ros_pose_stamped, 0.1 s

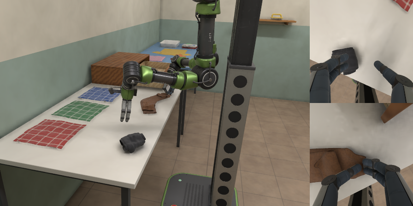R 304 -371 16, 4 5 -100, -55 -83 -7, 2, tips 0 -8 139, 12 11 143, -12 12 143. L 396 332 137, 13 5 -99, 36 -93 0, 59, tips 0 39 146, 12 -38 147, -12 -38 146. Base. Camera 30 1386 642, 19 -91 -37, -98 -22 3
right_pose: {position: {x: 0.3042, y: -0.3710, z: 0.0157}, orientation: {x: -0.957, y: 0.288, z: -0.011, w: 0.031}}
right_gripper: {position: 0.0024}
right_thumb: {thumb_x: 0.0000, thumb_y: -0.0081, thumb_z: 0.1393}
right_index: {index_x: 0.0115, index_y: 0.0111, index_z: 0.1428}
right_middle: {middle_x: -0.0115, middle_y: 0.0116, middle_z: 0.1427}
left_pose: {position: {x: 0.3955, y: 0.3320, z: 0.1366}, orientation: {x: -0.980, y: -0.184, z: -0.069, w: 0.013}}
left_gripper: {position: 0.0594}
left_thumb: {thumb_x: 0.0000, thumb_y: 0.0389, thumb_z: 0.1457}
left_index: {index_x: 0.0115, index_y: -0.0378, index_z: 0.1470}
left_middle: {middle_x: -0.0115, middle_y: -0.0375, middle_z: 0.1465}
base: {forward: 0.0000, left: 0.0000, turn_left: 0.000}

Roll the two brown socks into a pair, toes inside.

right_pose: {position: {x: 0.3062, y: -0.3679, z: 0.0162}, orientation: {x: -0.957, y: 0.288, z: -0.010, w: 0.039}}
right_gripper: {position: 0.0000}
right_thumb: {thumb_x: 0.0000, thumb_y: 0.0079, thumb_z: 0.1313}
right_index: {index_x: 0.0115, index_y: -0.0039, index_z: 0.1368}
right_middle: {middle_x: -0.0115, middle_y: -0.0034, middle_z: 0.1367}
left_pose: {position: {x: 0.3956, y: 0.3321, z: 0.1366}, orientation: {x: -0.980, y: -0.184, z: -0.069, w: 0.013}}
left_gripper: {position: 0.0595}
left_thumb: {thumb_x: 0.0000, thumb_y: 0.0386, thumb_z: 0.1457}
left_index: {index_x: 0.0115, index_y: -0.0382, index_z: 0.1470}
left_middle: {middle_x: -0.0115, middle_y: -0.0379, middle_z: 0.1465}
base: {forward: 0.0000, left: 0.0002, turn_left: 0.000}
